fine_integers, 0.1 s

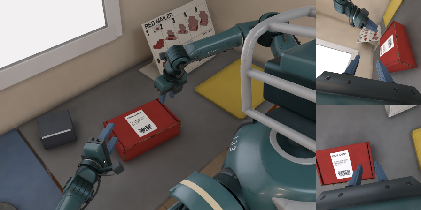R 507 -70 148, 24 -1 -97, -3 -100 1, 34. L 459 189 174, 57 -82 -7, -12 0 -99, 50. Base. Camera -74 416 836, 57 -44 -69, -61 -79 -1
50717,-6954,14789,31074,-434,3808,3415,45911,18923,17385,-7286,19430,-18754,5005,0,0,0

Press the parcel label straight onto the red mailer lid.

51890,-2176,13488,31107,-720,3894,3415,45896,18906,17391,-7281,19429,-18761,5005,-10,1,1
